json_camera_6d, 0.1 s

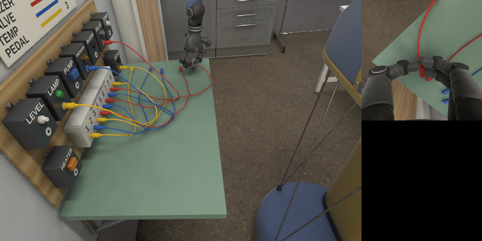R 62 -266 1144, 1 69 72, -67 54 -50, 3, tips 0 -15 158, 15 5 159, -15 16 160. Base. Camera 1410, -9 -73 -67
{"arm": {"position": [0.062, -0.266, 1.144], "rotation": [0.739, 0.482, -0.471, -0.674, 0.540, -0.504], "gripper": 0.003, "thumb": [0.000, -0.015, 0.158], "index": [0.015, 0.005, 0.159], "middle": [-0.015, 0.016, 0.160]}, "base": [0.000, 0.000, 0.000]}

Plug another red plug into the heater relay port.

{"arm": {"position": [0.062, -0.272, 1.136], "rotation": [0.740, 0.482, -0.469, -0.673, 0.541, -0.505], "gripper": 0.000, "thumb": [0.000, -0.004, 0.152], "index": [0.015, -0.003, 0.155], "middle": [-0.015, 0.005, 0.155]}, "base": [0.000, 0.000, 0.000]}
